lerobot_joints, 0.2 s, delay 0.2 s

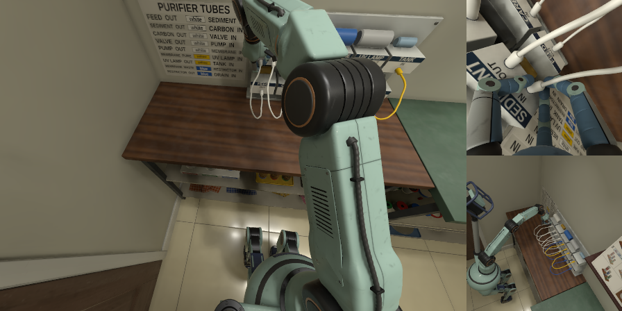R joints -22 38 47 -26 66 -84, 680 179 190, 43 -18 -88, -29 90 -33, 10, tips 0 -26 141, 9 3 146, -4 3 144. Torso joints 173. Base. Head 6 60. Camera 44 215 566, 49 5 -87, 10 -100 0
{"j1.pos": -22.2, "j2.pos": 37.7, "j3.pos": 46.9, "j4.pos": -25.6, "j5.pos": 66.3, "j6.pos": -84.0, "grip.pos": 7, "thumb_x.pos": 0.0, "thumb_y.pos": -25.9, "thumb_z.pos": 140.8, "index_x.pos": 8.7, "index_y.pos": 2.5, "index_z.pos": 146.3, "middle_x.pos": -3.9, "middle_y.pos": 2.5, "middle_z.pos": 144.0, "t1.pos": 172.9, "forward.pos": 0.0, "left.pos": 0.0, "turn_left.pos": 0.0, "pan.pos": 5.6, "tilt.pos": 60.3}

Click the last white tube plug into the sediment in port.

{"j1.pos": -22.2, "j2.pos": 38.1, "j3.pos": 46.2, "j4.pos": -25.4, "j5.pos": 66.4, "j6.pos": -84.3, "grip.pos": 16, "thumb_x.pos": 0.0, "thumb_y.pos": -51.8, "thumb_z.pos": 141.4, "index_x.pos": 3.5, "index_y.pos": 2.1, "index_z.pos": 144.3, "middle_x.pos": -2.6, "middle_y.pos": 0.8, "middle_z.pos": 142.8, "t1.pos": 172.9, "forward.pos": 0.0, "left.pos": 0.0, "turn_left.pos": 0.0, "pan.pos": 5.6, "tilt.pos": 60.2}
